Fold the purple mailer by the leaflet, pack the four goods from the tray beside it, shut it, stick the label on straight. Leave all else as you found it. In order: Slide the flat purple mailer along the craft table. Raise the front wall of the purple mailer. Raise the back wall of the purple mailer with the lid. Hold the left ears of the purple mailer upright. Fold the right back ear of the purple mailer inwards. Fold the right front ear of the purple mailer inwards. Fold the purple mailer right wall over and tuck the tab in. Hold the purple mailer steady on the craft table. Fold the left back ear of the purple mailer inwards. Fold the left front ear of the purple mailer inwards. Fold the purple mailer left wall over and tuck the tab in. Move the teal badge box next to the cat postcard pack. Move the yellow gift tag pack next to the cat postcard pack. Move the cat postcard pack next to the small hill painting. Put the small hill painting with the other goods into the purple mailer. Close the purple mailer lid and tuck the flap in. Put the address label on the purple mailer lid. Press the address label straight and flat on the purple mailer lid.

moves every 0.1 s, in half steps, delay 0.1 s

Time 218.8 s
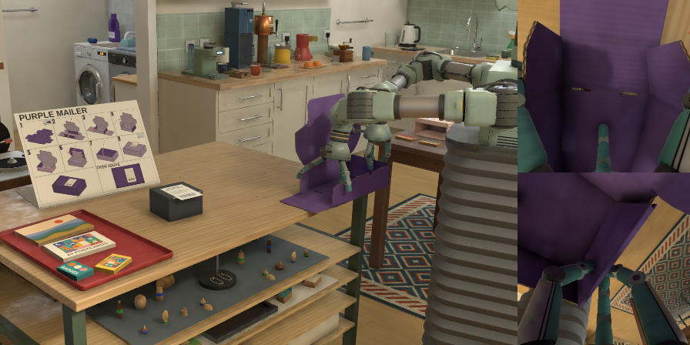C517 R610656783500600500567500575010t500476647i506504646m493504646e658575829 L568664742487598483401489512142t500607628i592446631m444467648e581586685

Rt500526486i472484475m529484475
hold
hold
R499494498
hold
hold
R499492498
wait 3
R499490498
hold
hold
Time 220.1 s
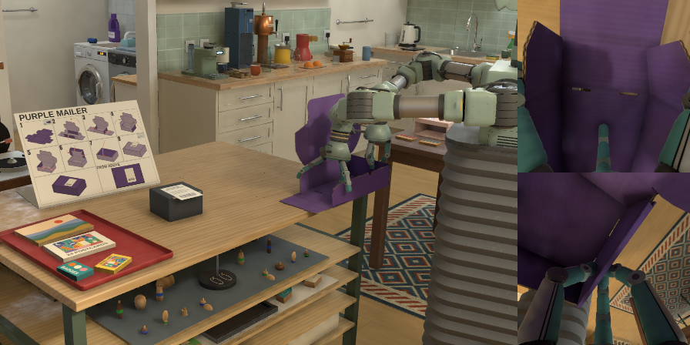C517 R610657783500600500567500574003t500482646i506501645m496501645e658575829 L568664742487598483401489512142t500607628i592446631m444467648e581586685

R499494498
R499498498
R499502498
R499504498
R499508498
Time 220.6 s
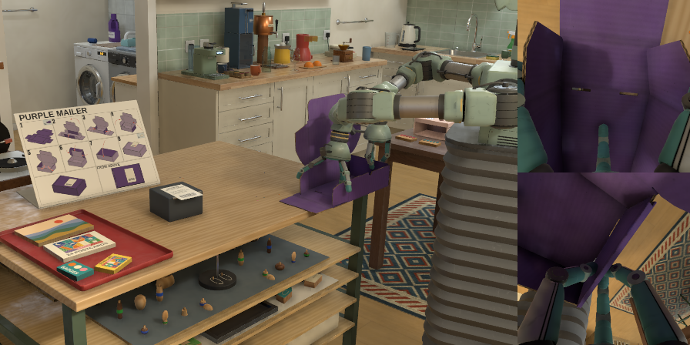C517 R610657783500600500567500574003t500482646i505501645m496501645e658575829 L568664742487598483401489512142t500607628i592446631m444467648e581586685

R499510498
R499514498
R499516498
R500516500
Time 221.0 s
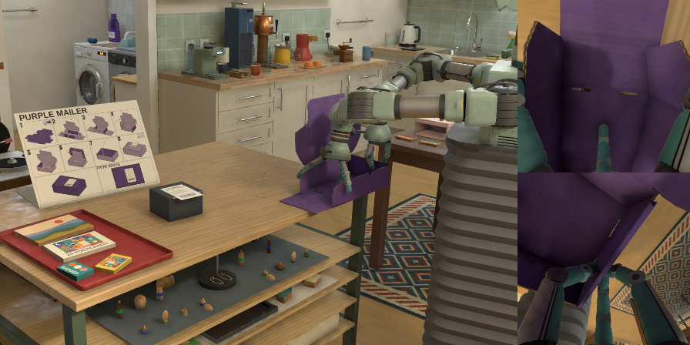C517 R610657783499600500567500574003t500483645i505502645m496502645e658576829 L568664742487598483401489512142t500607628i592446631m443467648e581586685

R500516500
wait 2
Rt500496503i505504500m495503500
Rt500494504i506505500m493505501
Rt500494505i515509507m492505502
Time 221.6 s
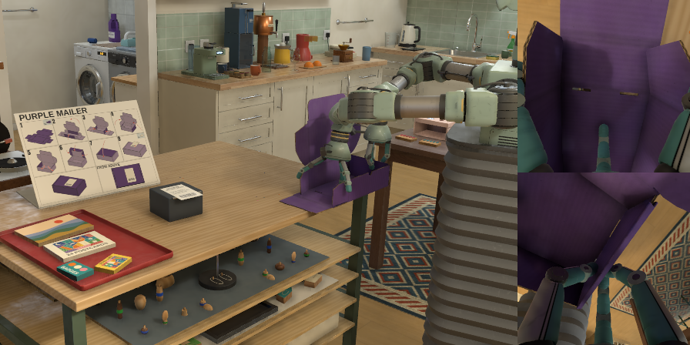C517 R610658783499600500567501575006t500481647i507503645m494503644e658577829 L568664742487598483401489512142t500607628i592446631m443467648e581586685

Ri515509506m491505502
Rt500503499i516509505
Rt500509495i516509504m497502501
Rt500510493i516510502
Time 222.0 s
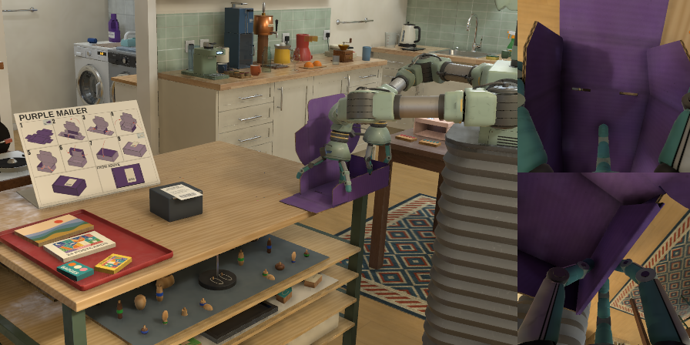C517 R610659783500600500567500575030t500476650i524514651m485509646e658577829 L568664742487598483401489512142t500607628i592446631m444467648e581586685

Rt500511492i516510501
Rt500512491i517510500
Rt500511493i517509499
Rt500509497i517509498
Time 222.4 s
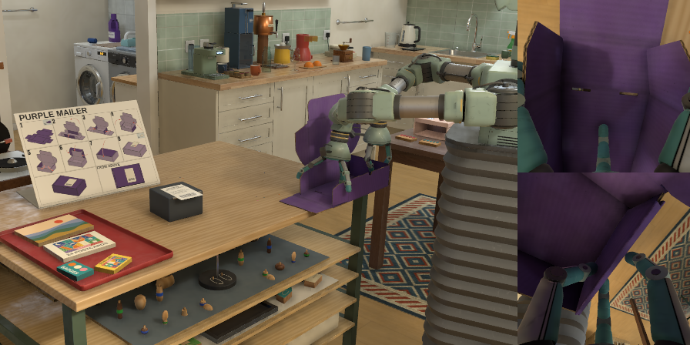C517 R610659783500600500567500575042t500483644i544526653m485509647e657577829 L568664742487598483401489512142t500607628i592446631m444467648e581586685

Rt500507501i517510497
Rt500506503i516510496
Rt500504503i514508495
R503500501508498507500t500500503
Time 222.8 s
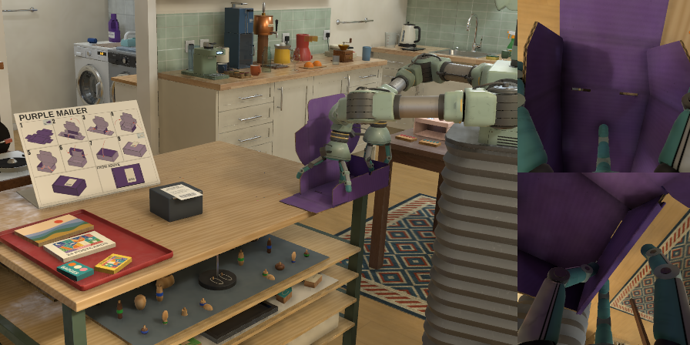C517 R610659783500600500567500575055t500484647i562536650m485509647e657577829 L568664742487598483401489512142t500607628i592446631m443467648e581586685

R503498501520498519500t500498501
R499494498532496531500t500496498
R498490496538494539500t500493497
R497488493542492542500t500494496
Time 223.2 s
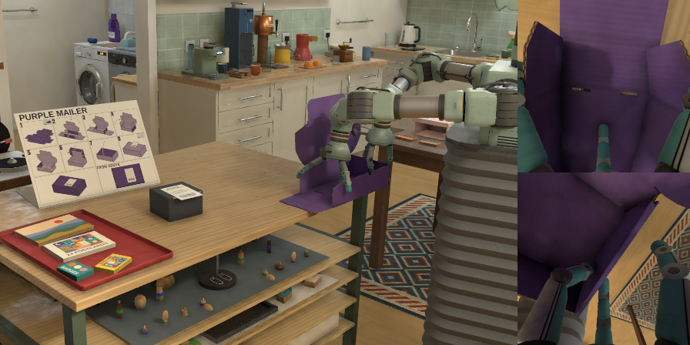C517 R610659783488599511565499576065t500478649i571541647m485509647e656575828 L568664742487598483401489512142t500607628i592446631m444467648e581586685

R497488495542490542500t500498495
R495488494538482533500t500508494
R495490494531468514500t500516495
R495492494522466501500
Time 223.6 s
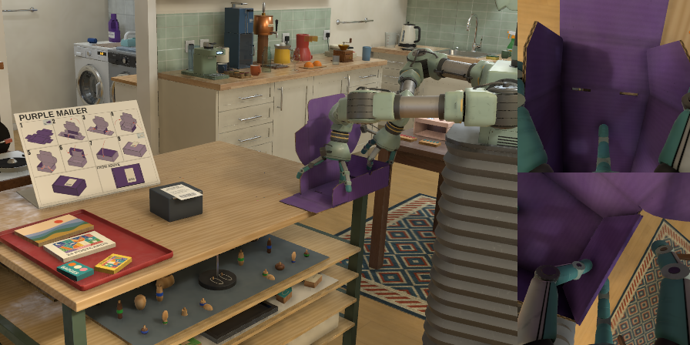C517 R609657783465589531560496580067t500475644i571541647m485509647e650571822 L568664742487598483401489512142t500607628i592446631m443467648e581586685

hold
R500498500506490495500m501498499
Rm502497498
Rm503496498
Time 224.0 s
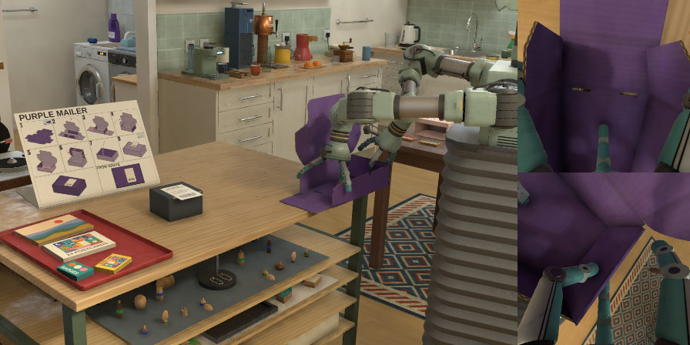C517 R608656782462586533549489586063t500483643i571541647m484510647e648569820 L568664742487598483401489512142t500607628i592446631m443467648e581586685

Rm504496497
hold
Rm505496498
hold
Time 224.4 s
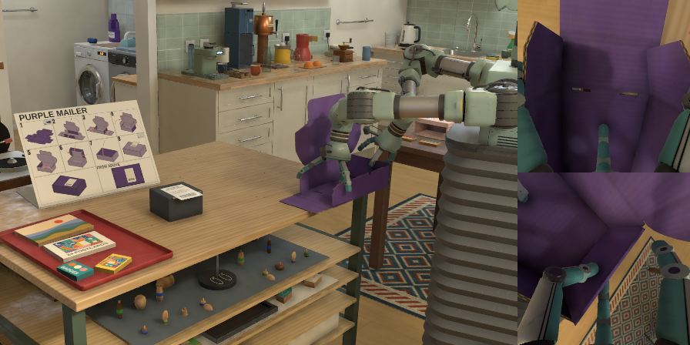C517 R608656783462586533549488586062t500482643i571541647m485508646e648569820 L568664742487598483401489512142t500607628i592446631m443467648e581586685

R500500500500498500500
R497500499505490496500
R497502499507480492500
R496504497512472488500
